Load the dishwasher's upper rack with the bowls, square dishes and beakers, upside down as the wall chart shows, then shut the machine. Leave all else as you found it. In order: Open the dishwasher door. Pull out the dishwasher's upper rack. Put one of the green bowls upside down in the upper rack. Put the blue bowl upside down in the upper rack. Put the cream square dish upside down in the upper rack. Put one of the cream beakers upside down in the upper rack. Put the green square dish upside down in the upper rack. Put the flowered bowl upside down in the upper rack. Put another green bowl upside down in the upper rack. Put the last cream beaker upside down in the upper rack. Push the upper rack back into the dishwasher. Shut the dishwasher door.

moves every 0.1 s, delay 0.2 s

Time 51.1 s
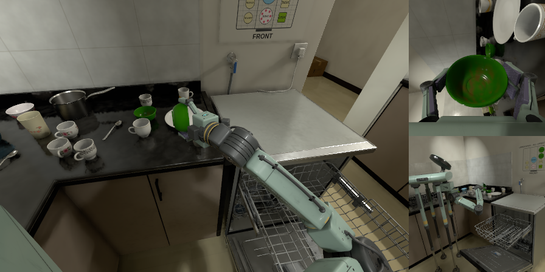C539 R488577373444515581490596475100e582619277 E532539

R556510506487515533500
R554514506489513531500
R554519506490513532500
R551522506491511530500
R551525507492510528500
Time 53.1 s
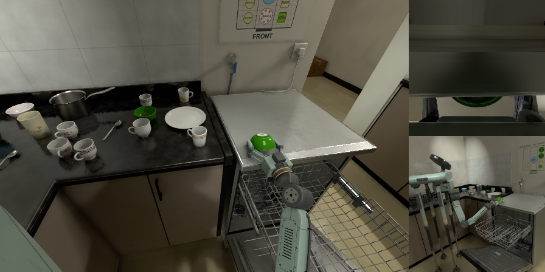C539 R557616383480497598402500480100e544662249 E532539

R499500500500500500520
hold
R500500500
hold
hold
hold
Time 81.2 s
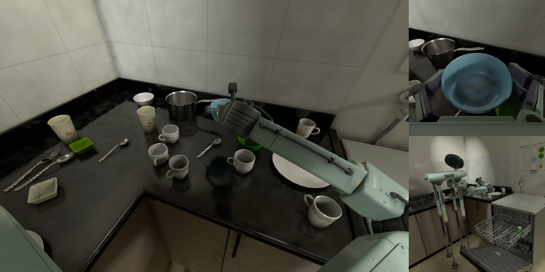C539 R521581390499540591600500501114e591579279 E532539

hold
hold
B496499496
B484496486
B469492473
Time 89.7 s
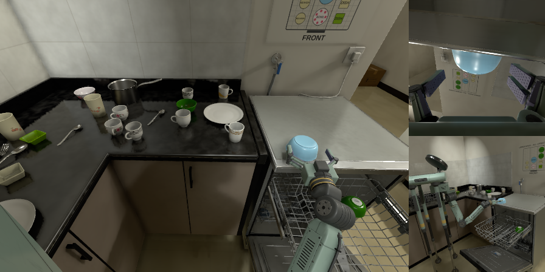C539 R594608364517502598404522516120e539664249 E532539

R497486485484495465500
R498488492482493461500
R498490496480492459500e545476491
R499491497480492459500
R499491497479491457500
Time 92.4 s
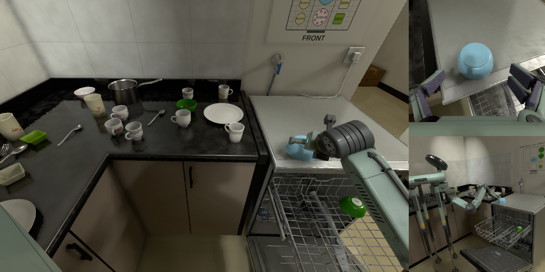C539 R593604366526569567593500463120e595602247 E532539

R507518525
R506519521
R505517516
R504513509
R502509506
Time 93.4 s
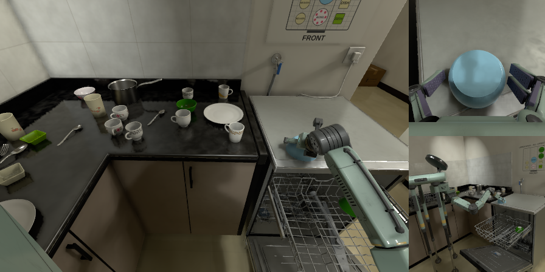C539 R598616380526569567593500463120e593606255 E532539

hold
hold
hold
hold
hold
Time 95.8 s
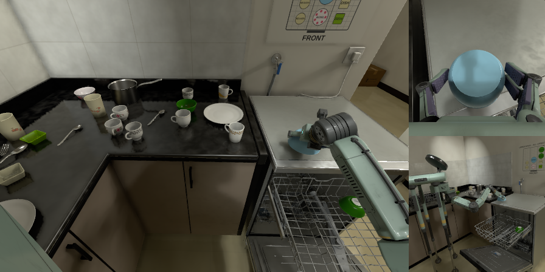C539 R598608380526570567593500463106e594602257 E532539

R500508500500500500514
R500507500
R500506500
hold
R500501500
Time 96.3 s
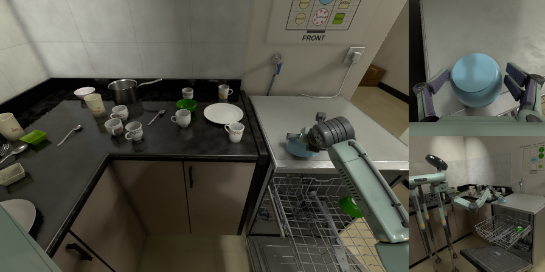C539 R598611380526570567593500463117e594604256 E532539

hold
hold
R500499499
R500497498
R499493496
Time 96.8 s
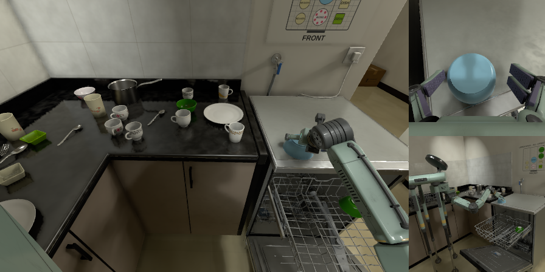C539 R598612380526570567593500463120e594604256 E532539

R497488495
R496484493
R496483492
R497485494
R498490496
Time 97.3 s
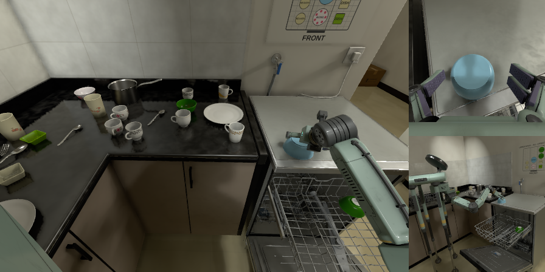C539 R596605377526569567593500463120e595601255 E532539

R499495498
hold
hold
hold
R499504502
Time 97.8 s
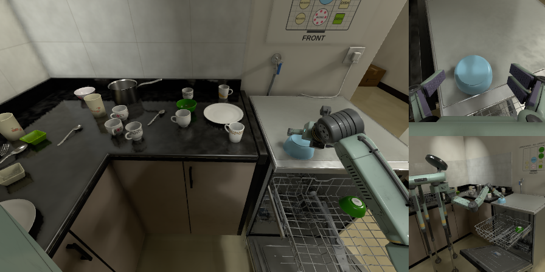C539 R596602376526570567593500463120e595599255 E532539

R498509505
R497516508
R497521509
R499523510
R500522511
R501517509
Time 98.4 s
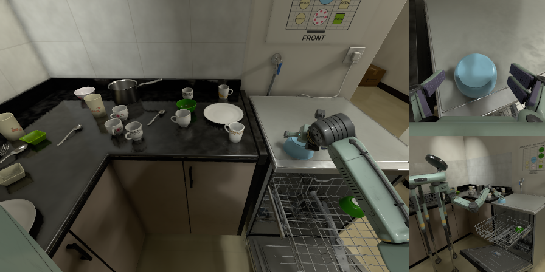C539 R595610379526570567593500463120e594604257 E532539

R501511505500500500485
R502506502
R501502501
hold
hold
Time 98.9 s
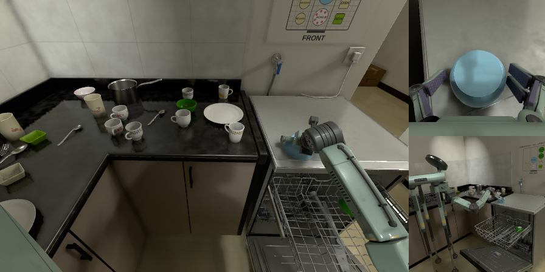C539 R595616382526570567593500463111e593606258 E532539

hold
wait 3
R500496500
R500491500
R500485500
R500482500
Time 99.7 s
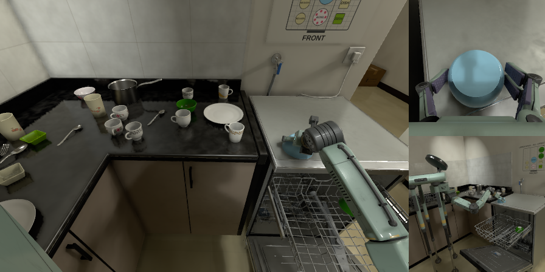C539 R595614383526570567593500463107e593605259 E532539

R500484500
R500488500
R500494500
Re501496500
hold
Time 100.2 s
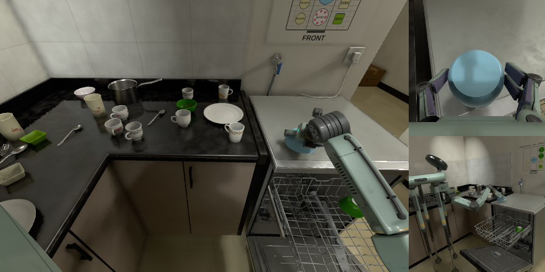C539 R595608382526570567593500463107e594601260 E532539

R500500500
hold
R500503500
R500506500
R500508500
R500509500500500500513
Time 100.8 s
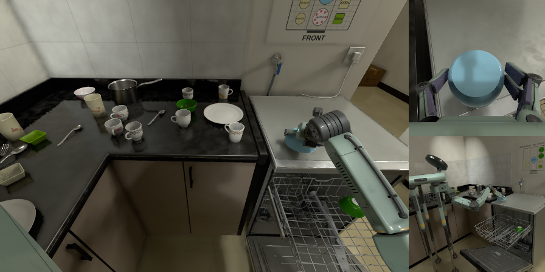C539 R595608383526570567593500463107e594601260 E532539

R500506500
R500503500
hold
R500501500
hold
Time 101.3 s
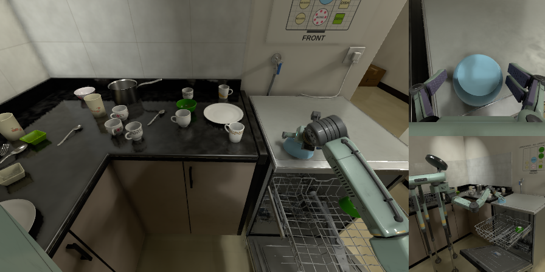C539 R595612383526570567593500463120e593603259 E532539

R500499499
R499495497
R498490495
R497484493
R496481492
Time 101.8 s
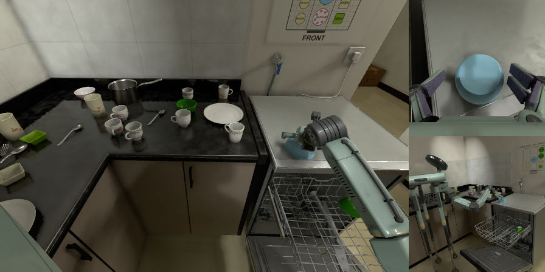C539 R595611382526570567593500463120e594602259 E532539

R496483493
R497487495
R499493498
R499498500
hold
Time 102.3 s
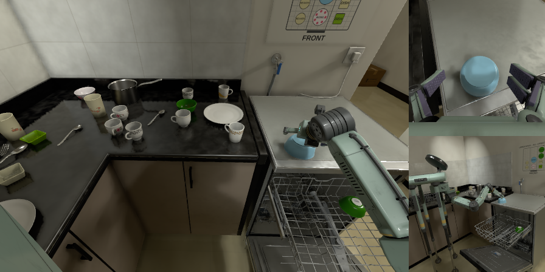C539 R593602378527570567593500463120e595598258 E532539

hold
R502505501
R504510502
R506517503
R506521505
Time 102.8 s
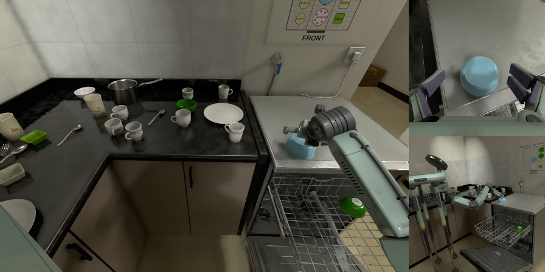C539 R594604379526570567593500463120e595600258 E532539

R507522507
R506522508
R504516507
R502511505500500500485
R501506503
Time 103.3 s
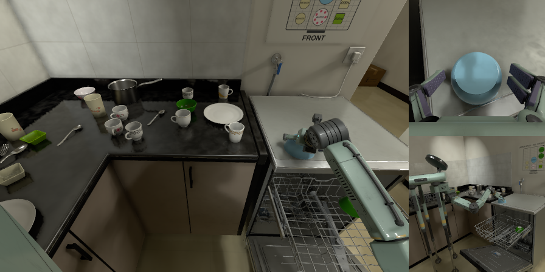C539 R597615383526570567593500463120e593605258 E532539

hold
R500500500
hold
hold
hold
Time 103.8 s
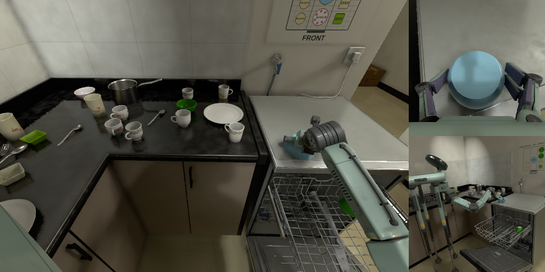C539 R597616383526570567593500463107e593606259 E532539

hold
R500499500
R500496500
R500491500
R500485500
R500482500
R500484500
R500488500
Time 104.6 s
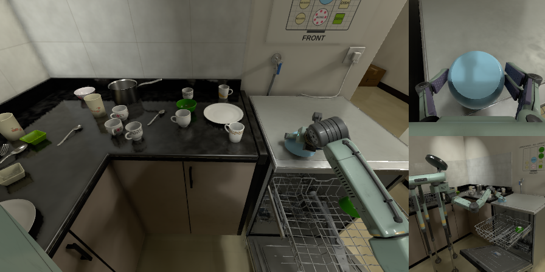C539 R597610383526570567593500463107e593603260 E532539

R499494500
hold
R500499500
hold
R501500499
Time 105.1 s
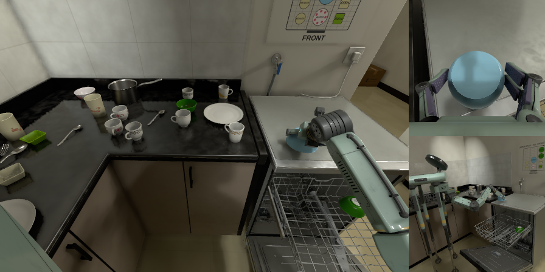C539 R597608383526570567593500463107e594601260 E532539

R502501494500501500500
R504501486500502500500
R508501473500505500500
R511502461500507500500
R513503453500508500500e501508462
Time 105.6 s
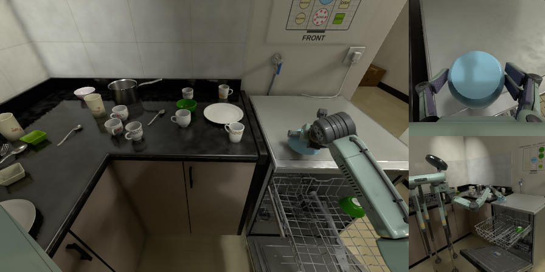C539 R599608377529570566592500460107e594602255 E532539

R515503448500509500500e499509457
R516504445500510500500e497508454
R516505447500510500500e494510457
R518511451499511500500
R521518456499511501500
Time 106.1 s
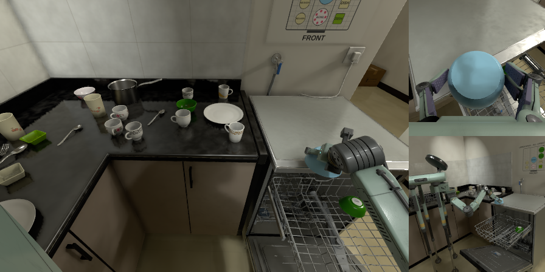C539 R606609350540569561584500445107e593607233 E532539

R524528463499511501500
R526535471499511500500
R527541475499512500500
R528543477500512500500
R528543477500512500500
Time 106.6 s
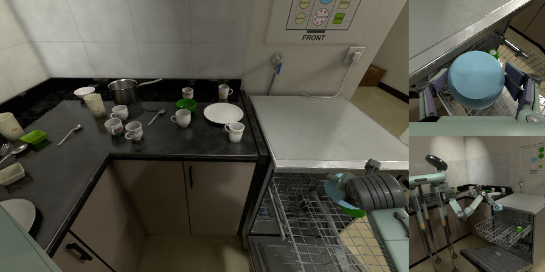C539 R619625332551570551571500429107e585618218 E532539

R528544477500512500500
R527543478500512500500
R526544479500511500500
R523546482500509500500
R517547486499507500500
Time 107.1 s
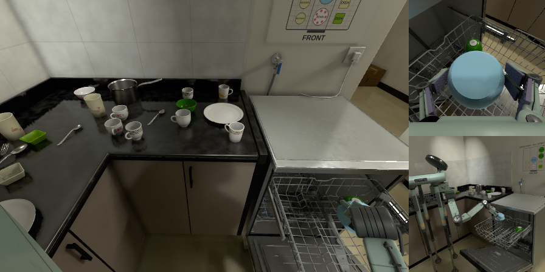C539 R634648320560569539554501416107e576630211 E532539

R510548492499505500500
R504546497e483519502
R501544499
R500540499
R499533500
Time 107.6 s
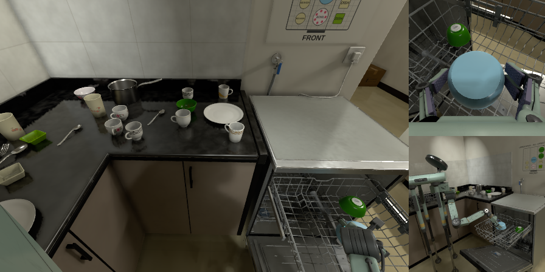C539 R639673316563570534548500412107e567639211 E532539

R499527500
R500520500
R500515500
R500509499
R500505499500500500513
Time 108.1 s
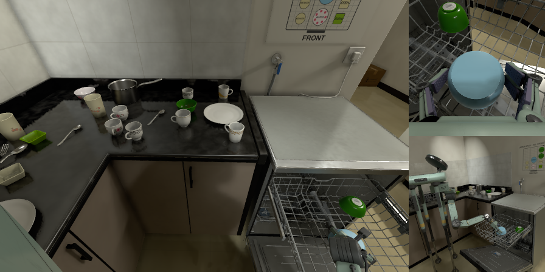C539 R639687316563570534548500412107e564643212 E532539

hold
hold
hold
hold
hold
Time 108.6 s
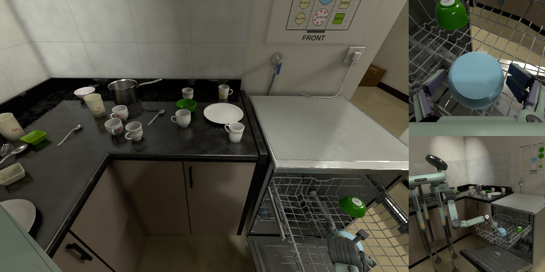C539 R639688316563570534548500412120e563644212 E532539

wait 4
R499497500
R498491499
R496484498e499499496
R495475497
R495467498
R499459499
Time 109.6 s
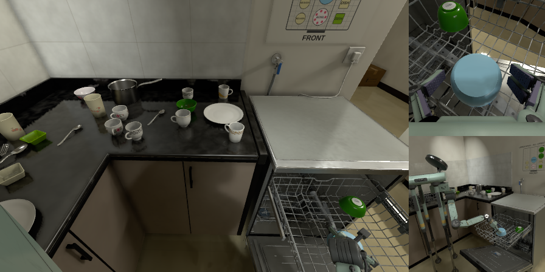C539 R637683315563570534548500412120e563643211 E532539

R501455501
R504454502e516485502
R505458503
R505468503
R503479502
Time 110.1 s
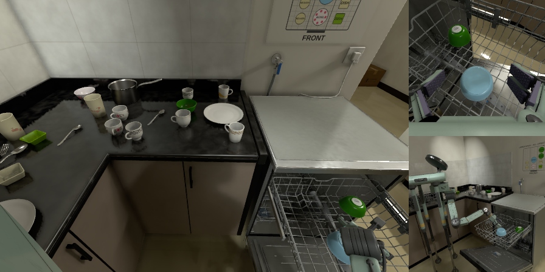C539 R638661315563570534548500412120e571635211 E532539

R501490501
R501496500
hold
hold
hold
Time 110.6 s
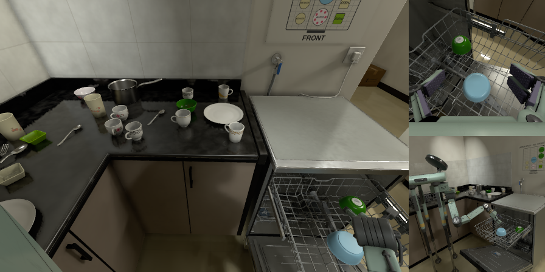C539 R639653316563570534548500412120e574632211 E532539

Re507487494
Re516471489
Re519463488
Re519460490
Re518459492
R500500500500500500500e516460495
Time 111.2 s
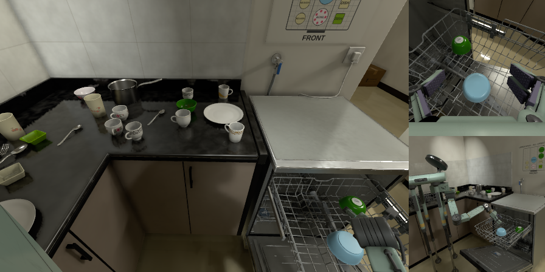C539 R639653316563570534548500412120e581618207 E532539

Re515458498
Re514457500
Re513457503
Re511457504
Re510457509
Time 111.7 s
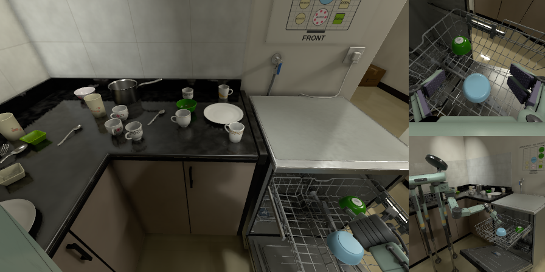C539 R639653316563569534548500412120e589596206 E532539

Re508458510
Re505471508
hold
hold
R493496503500499500467
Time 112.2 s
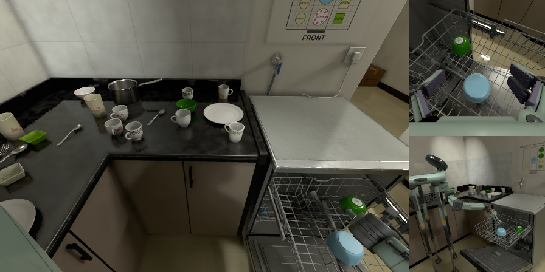C539 R639653316563569534548500412120e592580210 E532539

R485490506500497500500
R472482511500495500500
R462476516500493499500
R454471520501492499500
R448468522501491499500
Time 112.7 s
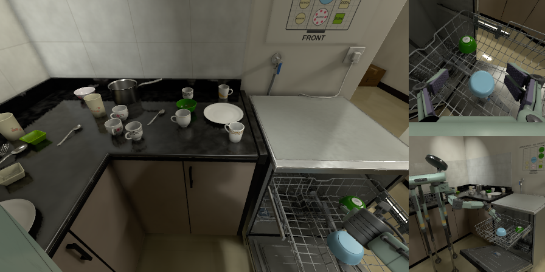C539 R628646320561569539553500415103e592576210 E532539

R448467523500490500500
R448467524500490500500
R449468527501490499500
R450468530501489499500
R451468534501488499500
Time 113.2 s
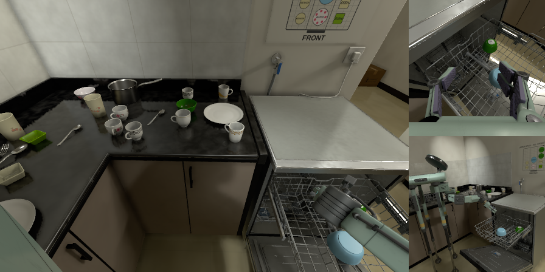C539 R601629333555568550567500426087e594567218 E532539

R452469535501488499500
R451471536501487500500
R450472535501487500500
R448475531501487499500
R444477529501487499500e496484541
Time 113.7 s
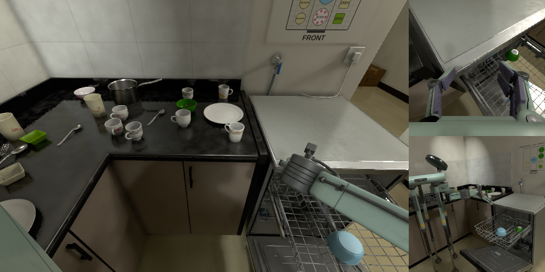C539 R572611353542566562583500445087e596558238 E532539

R441480526501487500500e494485541
R441482523501487500500
R439485520502486500500
R437487518502486500500
R435490514502486500500
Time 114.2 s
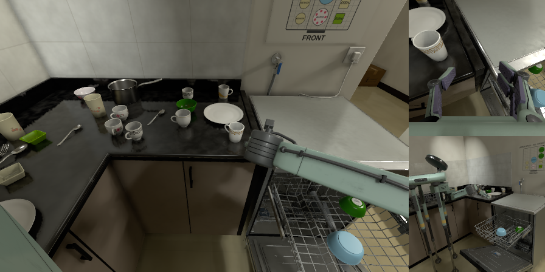C539 R544602364528565571593500464087e592551260 E532539

R434492511501486500500
R434494508501486500500
R433495505502486500500e482510545
R432497501502486500500e482514545
R433499497501486500500
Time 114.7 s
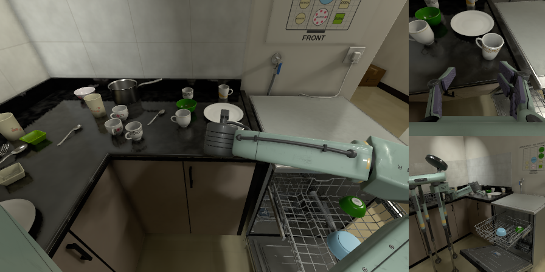C539 R509598370510562577599500488087e584551283 E532539

R433499494501485500500
R435499491502485500500
R436500487502485501500
R435500483501485501500
R435500480501485501500
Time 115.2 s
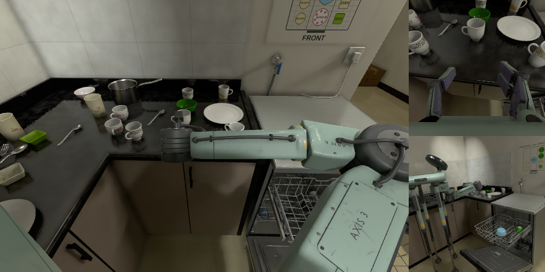C539 R473598366489560579599499514087e569552304 E532539

R436500477502485501500
R438501478502486501500
R436502479501486501500
R436503482501487500500e453499524
R435504483501487501500e450500521
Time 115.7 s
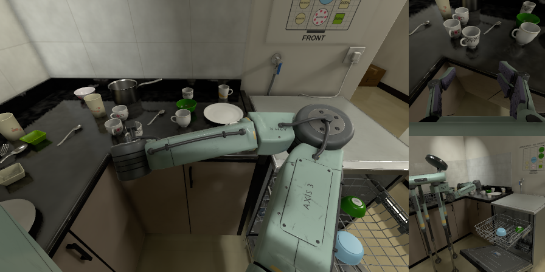C539 R440598355468558575592500539087e548552319 E532539

R434505484501487501500
R436505486501488501500
R436505485500489501500
R435504482500489501500
R437504480501490501500
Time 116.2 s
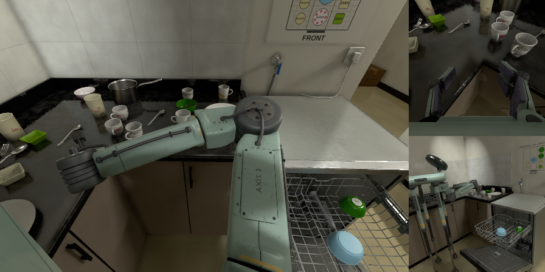C539 R405601347452557567581500558087e520554329 E532539

R438503479501490501500
R436503477501490501500
R437502477501490501500e449506495
R443502479500491502500e455506493
R450501482500492502500
